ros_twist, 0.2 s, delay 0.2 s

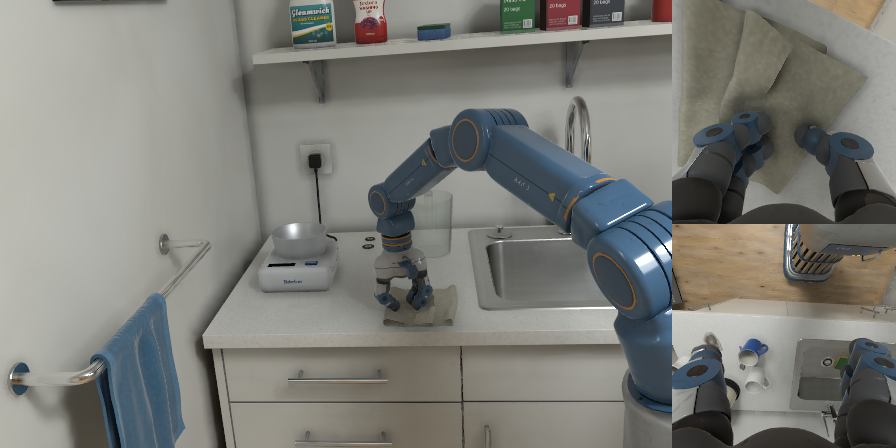R 357 -221 1279, 0 0 -100, 0 100 0, 115, tips 0 -72 116, 15 70 117, -15 70 117. L 519 502 934, 3 -6 -100, -41 91 -6, 19, tips 0 21 115, 15 -21 117, -15 -21 117. Camera -790 423 1514, 94 15 -30, 13 -99 -8

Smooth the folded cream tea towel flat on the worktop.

right_twist: {linear: {x: 0.000, y: 0.000, z: 0.000}, angular: {x: 0.00, y: 0.00, z: 0.00}}
right_gripper: {position: 0.115}
right_thumb: {thumb_x: 0.000, thumb_y: 0.000, thumb_z: 0.000}
right_index: {index_x: 0.000, index_y: 0.000, index_z: 0.000}
right_middle: {middle_x: 0.000, middle_y: 0.000, middle_z: 0.000}
left_twist: {linear: {x: 0.004, y: -0.020, z: -0.003}, angular: {x: 0.01, y: 0.00, z: 0.00}}
left_gripper: {position: 0.043}
left_thumb: {thumb_x: 0.000, thumb_y: 0.026, thumb_z: 0.001}
left_index: {index_x: 0.000, index_y: -0.017, index_z: 0.002}
left_middle: {middle_x: 0.000, middle_y: -0.012, middle_z: 0.002}
